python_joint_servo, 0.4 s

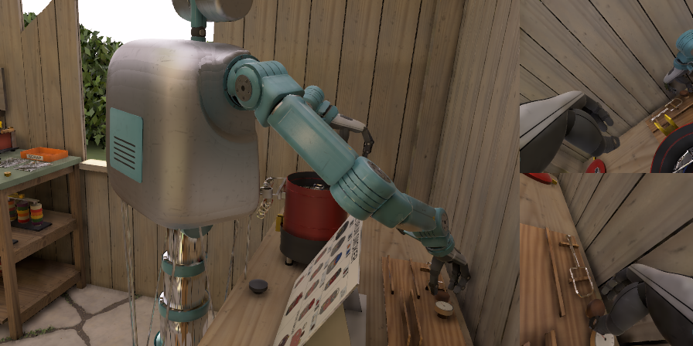R joints 9 58 -26 76 39 -34 36, 437 -533 859, 0 0 -100, 94 -34 0, 45, tips 15 17 125, 21 76 126, 4 77 126. L joints 70 -2 -75 84 34 -56 38, 490 -188 1126, 22 -22 -95, -63 71 -31, 21, tips 15 -29 125, 21 -64 125, 4 -65 125. Torso joints 439. Base. Camera -555 -914 1401, 64 72 -27, 76 -65 6
right.servo_j([0.161, 1.013, -0.448, 1.322, 0.682, -0.602, 0.621])
right.gripper.move(0.045)
right.move_thumb(0.015, 0.017, 0.125)
right.move_index(0.021, 0.076, 0.126)
right.move_middle(0.004, 0.077, 0.126)
left.servo_j([1.230, -0.028, -1.309, 1.460, 0.587, -0.977, 0.665])
left.gripper.move(0.021)
left.move_thumb(0.015, -0.029, 0.125)
left.move_index(0.021, -0.064, 0.125)
left.move_middle(0.004, -0.065, 0.125)
torso.move(0.439)
base.move(0.000, 0.000, 0.000)

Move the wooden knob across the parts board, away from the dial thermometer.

right.servo_j([0.184, 0.966, -0.468, 1.247, 0.672, -0.560, 0.588])
right.gripper.move(0.037)
right.move_thumb(0.015, 0.023, 0.125)
right.move_index(0.021, 0.070, 0.126)
right.move_middle(0.004, 0.071, 0.126)
left.move_thumb(0.015, -0.029, 0.124)
